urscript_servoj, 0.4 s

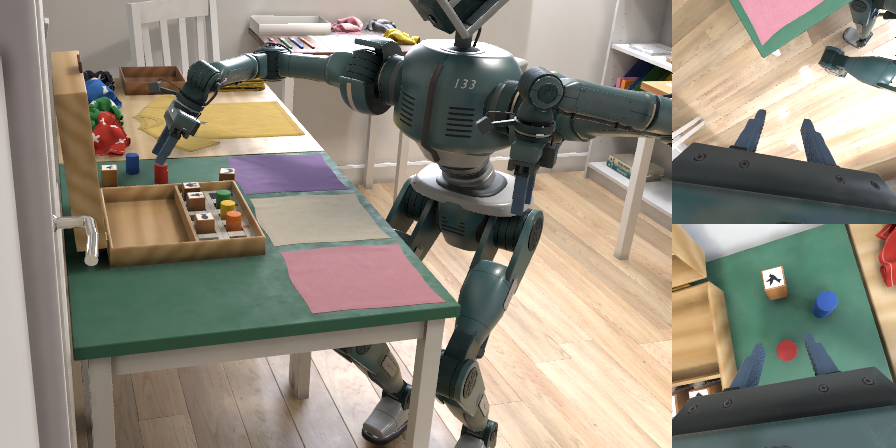R joints 125 102 -122 112 -119 75 52, 395 -558 830, 40 -31 -87, -62 -78 -1, 55. L joints 129 70 -109 116 -70 101 -34, 368 315 955, 0 0 -100, -98 -17 0, 50. Torso joints 249. Base. Camera 1737 826 1525, -76 -50 -41, -57 82 6
servoj([2.1889, 1.7851, -2.1364, 1.9551, -2.0724, 1.3149, 0.9086]) # right
rq_move(128) # right
servoj([2.2590, 1.2191, -1.8949, 2.0250, -1.2184, 1.7597, -0.5937]) # left
rq_move(140) # left
set_torso([0.249])
set_base([0.000, 0.000, 0.0000])

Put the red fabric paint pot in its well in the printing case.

servoj([2.1257, 1.7806, -2.1992, 1.9401, -2.1199, 1.2001, 0.9551]) # right
rq_move(134) # right
set_base([0.000, 0.000, 0.0005])
